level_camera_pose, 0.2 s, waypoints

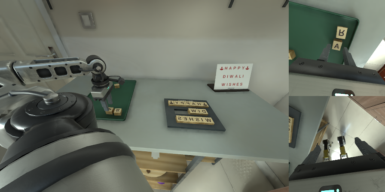R 344 207 36, 0 100 0, 61 0 -79, 110. L -183 335 362, 0 100 0, -10 0 -100, 40. Base. Head 52 37. Camera 391, 0 61 80, 100 0 0
R586552259500600500561500421110 L454584340500600500490500400040 B500500500 E500500

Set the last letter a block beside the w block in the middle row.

hold
